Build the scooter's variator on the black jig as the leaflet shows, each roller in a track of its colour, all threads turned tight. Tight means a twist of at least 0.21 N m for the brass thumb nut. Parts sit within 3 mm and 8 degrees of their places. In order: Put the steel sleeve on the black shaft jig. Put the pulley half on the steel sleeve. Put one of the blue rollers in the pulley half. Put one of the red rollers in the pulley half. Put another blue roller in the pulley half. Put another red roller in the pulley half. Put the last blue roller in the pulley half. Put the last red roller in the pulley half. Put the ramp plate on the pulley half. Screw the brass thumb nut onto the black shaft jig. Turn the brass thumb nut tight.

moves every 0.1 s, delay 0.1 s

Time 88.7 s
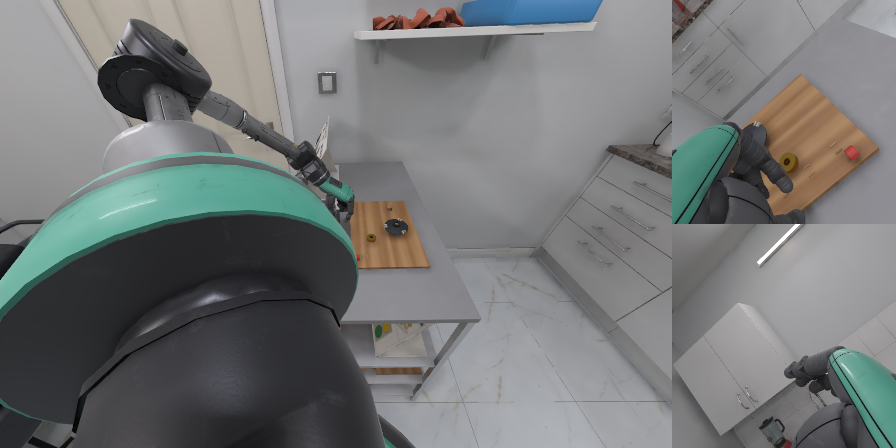C541 R638482227548496588580460454096t515488623i521606624m504606625r487607622l472604602e584579189 L500610384500600501401500514007t515469625i516437625m506456574r490460566l478461559e440512336 E563540

L505503487502519499500
L504503487502519499500
L504503487502519499500
L505503488502519499500
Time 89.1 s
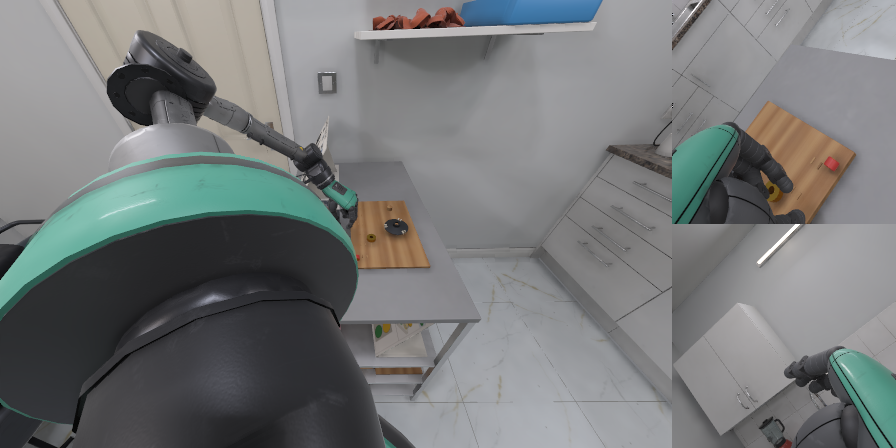C541 R638482227548496588580460454096t515488623i521606624m504606625r487607622l472604602e584579189 L502612378502600505409500542007t515469625i516437625m506456574r490460566l478461559e441514337 E563540

L504503488502519498500
L504503487502519498500
L505502487502519498500e499510503
L504503487501519498500
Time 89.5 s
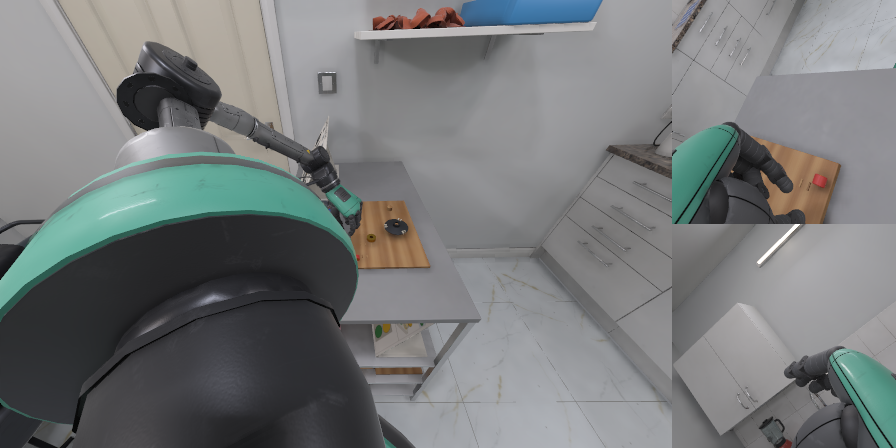C541 R638482227548496588580460454096t515488623i521606624m504606625r487607622l472604602e584579189 L504613373506600507424500565007t515469625i516437625m506456574r490460566l478461559e441517339 E563540

L504504488501519498500
L504505490501519498500
L504506491501519498500
L503508493501519498500
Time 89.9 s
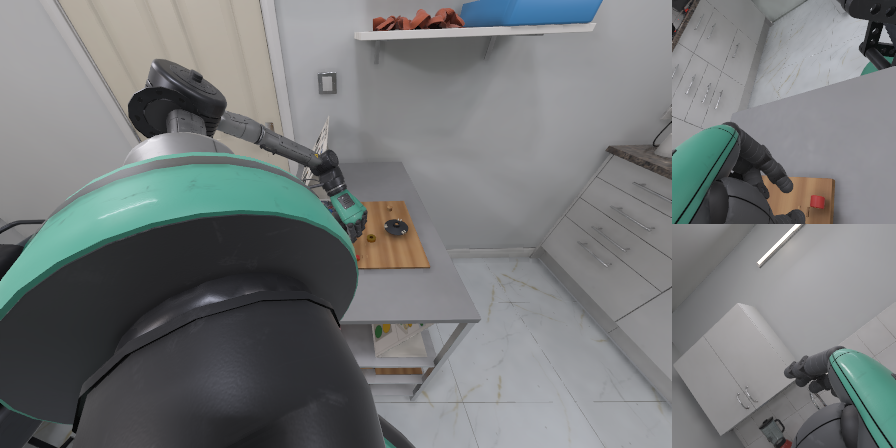C541 R638482227548496588580460454096t515488623i521606624m504606625r487607622l472604602e584580189 L507615368511599507446500584007t515469625i516437625m506456574r490460566l478461559e442521340 E563540

L503509495501519497500
L503510497501519497500
L503512498500519497500
L502513499500519498500
